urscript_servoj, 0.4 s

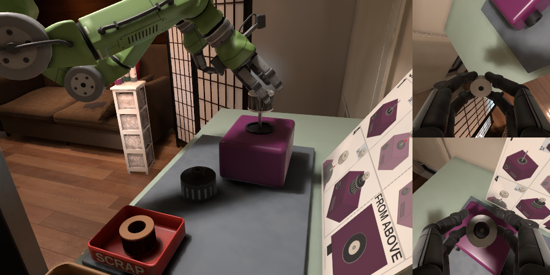R joints -41 39 31 39 146 82 -99, 662 254 215, 58 29 -77, 45 -89 0, 43, tips 18 -30 147, 18 30 146, -18 34 147, -18 -34 147. L joints 24 -5 42 101 124 127 147, 514 443 225, 45 40 -80, -59 -53 -60, 11, tips 18 13 145, 18 -14 145, -18 -14 145, -18 13 145. Torso joints 758. Base. Camera 705 -377 382, -26 87 -42, 96 27 -4
servoj([-0.7158, 0.6725, 0.5337, 0.6879, 2.5542, 1.4380, -1.7309]) # right
rq_move(167) # right
set_thumb([0.018, -0.030, 0.147]) # right
set_index([0.018, 0.030, 0.146]) # right
set_middle([-0.018, 0.034, 0.147]) # right
set_ring([-0.018, -0.034, 0.147]) # right
servoj([0.4257, -0.0800, 0.7335, 1.7555, 2.1727, 2.2218, 2.5602]) # left
rq_move(232) # left
set_thumb([0.018, 0.013, 0.145]) # left
set_index([0.018, -0.014, 0.145]) # left
set_middle([-0.018, -0.014, 0.145]) # left
set_ring([-0.018, 0.013, 0.145]) # left
set_torso([0.758])
set_base([0.000, 0.000, 0.0000])

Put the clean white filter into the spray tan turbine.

servoj([-0.7157, 0.6554, 0.4802, 0.6872, 2.5833, 1.3456, -1.6837]) # right
set_middle([-0.018, 0.009, 0.141]) # right
set_ring([-0.018, -0.010, 0.141]) # right
rq_move(255) # left
set_thumb([0.017, 0.001, 0.140]) # left
set_index([0.024, 0.006, 0.136]) # left
set_middle([-0.012, 0.006, 0.136]) # left
set_ring([-0.012, -0.008, 0.135]) # left
set_base([0.000, 0.000, 0.0001])
